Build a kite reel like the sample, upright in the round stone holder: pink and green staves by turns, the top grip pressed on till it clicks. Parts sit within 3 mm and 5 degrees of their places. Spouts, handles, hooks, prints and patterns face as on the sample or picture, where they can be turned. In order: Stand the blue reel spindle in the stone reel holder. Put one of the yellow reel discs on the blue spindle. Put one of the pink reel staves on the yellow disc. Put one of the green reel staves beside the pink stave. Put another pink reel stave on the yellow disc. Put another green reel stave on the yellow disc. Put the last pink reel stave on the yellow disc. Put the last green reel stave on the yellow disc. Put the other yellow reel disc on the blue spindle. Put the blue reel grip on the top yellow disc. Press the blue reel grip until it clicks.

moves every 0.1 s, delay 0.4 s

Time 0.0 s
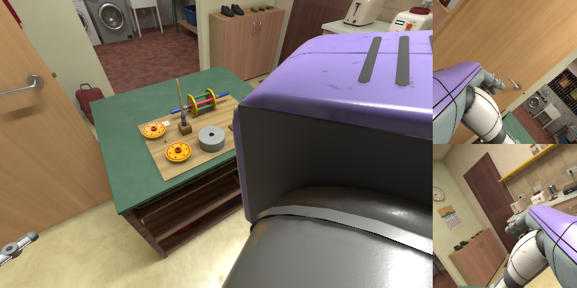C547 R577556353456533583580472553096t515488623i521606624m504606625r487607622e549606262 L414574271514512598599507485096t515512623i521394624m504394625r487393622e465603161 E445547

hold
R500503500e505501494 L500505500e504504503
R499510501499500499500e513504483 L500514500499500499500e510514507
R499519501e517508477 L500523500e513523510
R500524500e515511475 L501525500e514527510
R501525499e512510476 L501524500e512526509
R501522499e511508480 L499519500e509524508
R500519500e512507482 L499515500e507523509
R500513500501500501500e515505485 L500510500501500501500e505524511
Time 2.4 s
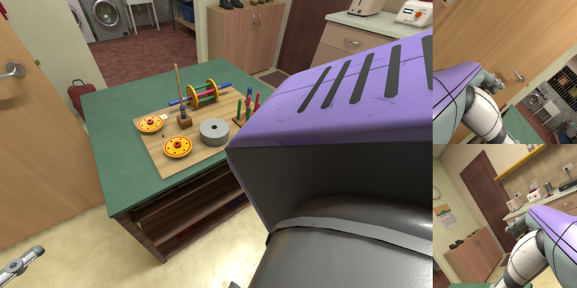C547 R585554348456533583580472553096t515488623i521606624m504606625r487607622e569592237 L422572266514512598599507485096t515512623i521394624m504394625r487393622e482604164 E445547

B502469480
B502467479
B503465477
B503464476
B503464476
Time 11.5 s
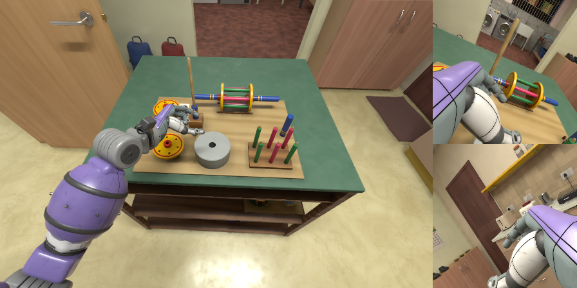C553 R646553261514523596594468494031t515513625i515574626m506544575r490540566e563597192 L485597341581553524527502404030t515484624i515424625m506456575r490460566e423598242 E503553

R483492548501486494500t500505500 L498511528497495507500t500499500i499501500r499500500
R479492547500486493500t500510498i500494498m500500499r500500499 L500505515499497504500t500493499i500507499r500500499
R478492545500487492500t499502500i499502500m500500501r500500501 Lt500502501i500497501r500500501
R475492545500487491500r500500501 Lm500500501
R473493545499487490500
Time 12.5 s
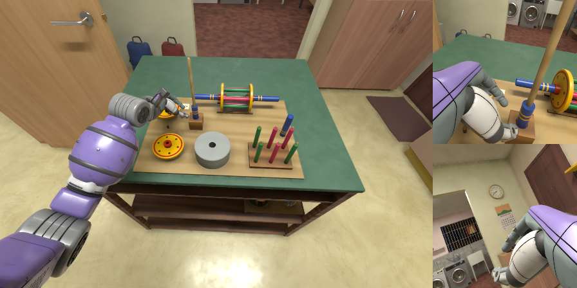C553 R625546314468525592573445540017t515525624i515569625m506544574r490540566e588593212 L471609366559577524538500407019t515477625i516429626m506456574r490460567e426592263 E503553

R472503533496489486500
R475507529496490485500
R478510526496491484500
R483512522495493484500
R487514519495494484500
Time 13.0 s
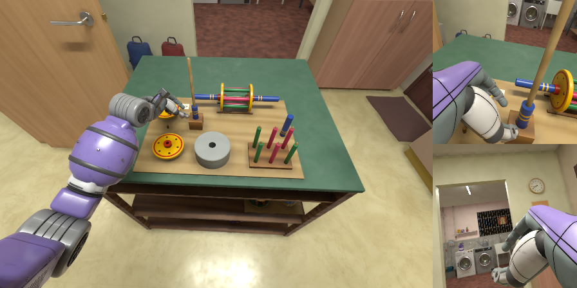C553 R608545335455538581547433558018t515524624i515569625m506544574r490540566e599586225 L471609366559577524538500407019t515477625i515429626m506456575r490460566e426592263 E503553

R493516517495495484500
R499518514494496483500
R506519510494497483500
R511519507494498483500
R517520504494499484500
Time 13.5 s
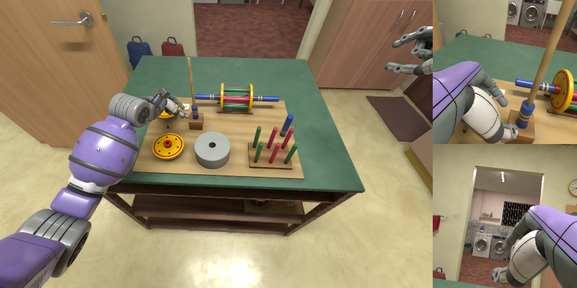C553 R597552349457558569516429569018t515524624i515569625m506544574r490540566e606578235 L471610366559577524538500407019t515477625i515429626m506456575r490460566e426592263 E503553

R521519502494500484500
R520515500495501487500
R517510499497501490500
R510505499498501495500
hold
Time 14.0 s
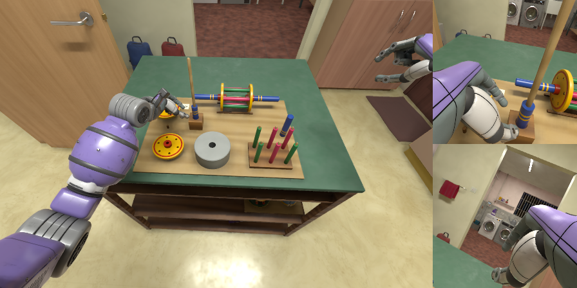C553 R601563354475576560491436577018t515524624i515569625m506544574r490540566e611571239 L471610366559577524538500407019t515477625i515429626m506456575r490460566e426592263 E503553

hold
hold
hold
L506500505
L511500510
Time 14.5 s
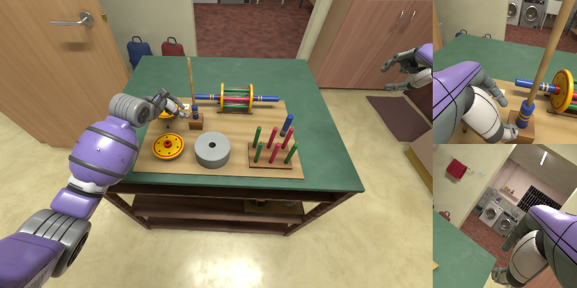C553 R609568353488582556483443580018t515524624i515569625m506544574r490540566e613567239 L471610366559577524538500407019t515477625i515429626m506456575r490460566e426592263 E503553

L513501510
L513503507500499500500t500495500i500504500
L512503505t500493500i500506500
L510503504i500506500
L507502503t500494500i500506500
Lt500495500i501506500
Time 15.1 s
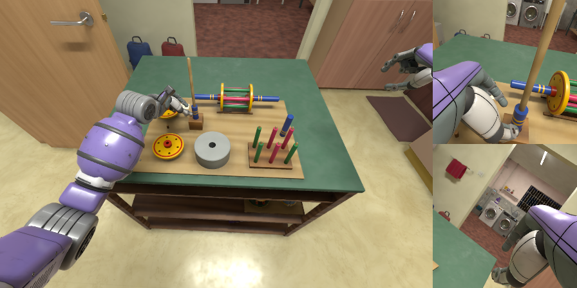C553 R609568353488582556483443580018t515524624i515569625m506544574r490540566e613567239 L475610369559577524538500407019t515477625i515429626m506456575r490460566e430591266 E503553

Lt500494500
Lt500494498i501506498m500500499
Lt501489496i502511496m500500497r500500497
Lt501485494i502516494
L500498500i502515495m500500497r500500497
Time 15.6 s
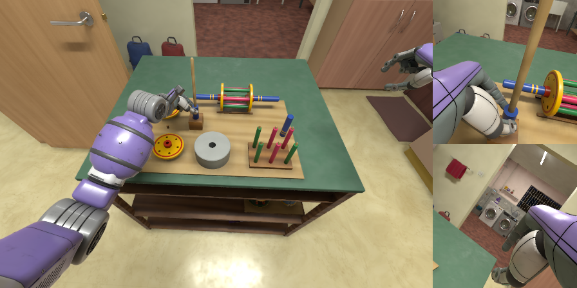C553 R609568353488582556483443580018t515524624i515569625m506544574r490540566e613567239 L479611371559577525538500408009t515470625i515436626m506456575r490460566e434592268 E503553

L500489500t502485495m500500497r500500497
L499479500m500500497
L499473500m500500497r500500497
L501471498500501500500
L504470492500502500500m500500497r500499497
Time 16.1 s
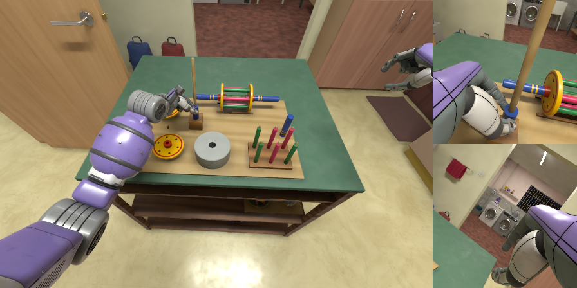C553 R609568353488582556483443580018t515524624i515569625m506544574r490540566e613567239 L480611371559577525538500408006t515468624i515438625m506456572r490460563e434592268 E503553

L508473483500503500500e493498501
L514481470500504500500
L519489459499505500500m500500497r500499498
L522493454499505500500
L522495455500505500500
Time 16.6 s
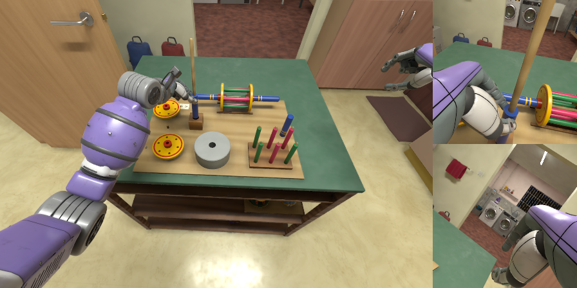C553 R609568353488582556483443580018t515524624i515569625m506544574r490540566e613567239 L480597370560577524537500407006t515468624i515438625m506456568r490459559e433589271 E503553

L520500458500505500500m500499498r500499499
L518505462500504500500
L512512476500503500500
L506516489499503500500
L502512497
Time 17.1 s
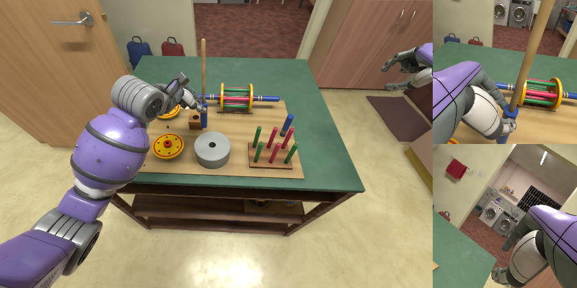C553 R609568353488582556483443580018t515524624i515569625m506544574r490540566e613567239 L490590349561577519530500405006t515468624i515438625m506456564r490458556e431594263 E503553

hold
L500500500
hold
L499500500500500499500
L498502500501500497500
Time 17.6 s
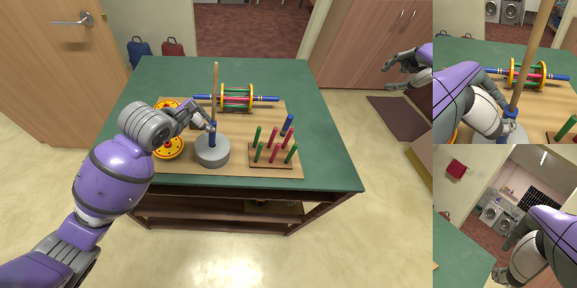C553 R609568353488582556483443580018t515524624i515569625m506544574r490540566e613567239 L496595337562577516525500403007t515468624i515437625m506455562r490457556e431597254 E503553

L497504501502500496500
L497507501501500497500e494500492
L498509500500500498500e495500494
L500511500e497502493
L500513500e499503493
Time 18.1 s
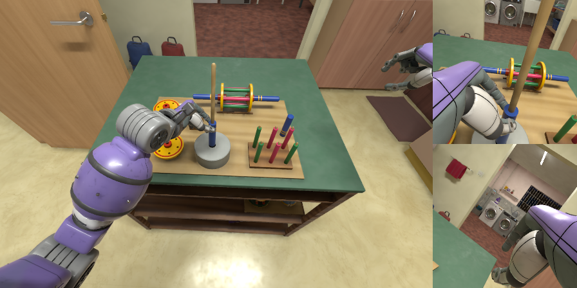C553 R609568353488582556483443580018t515524624i515569625m506544574r490540566e613567239 L495596337564575516524500403007t515468624i515437625m506455562r490457556e430598253 E503553

L500515500e499502492
L500518500e500503491
L500518500e500503491
L500516500e500502493
L500509500e500501496
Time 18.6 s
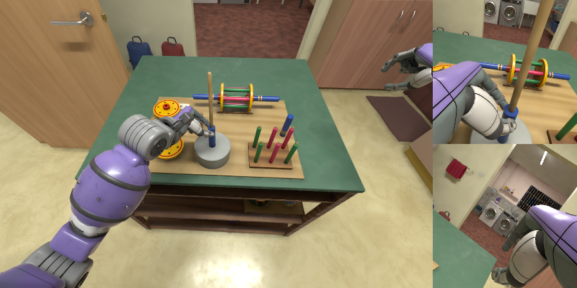C553 R609568353488582556483443580018t515524624i515569625m506544574r490540566e613567239 L494602337566573517524500403007t515468624i515437625m506455562r490457556e429598250 E503553

L500504500e500501498
Le500500499
hold
Lt502489497i501511497
L500499500t501496499i501504499
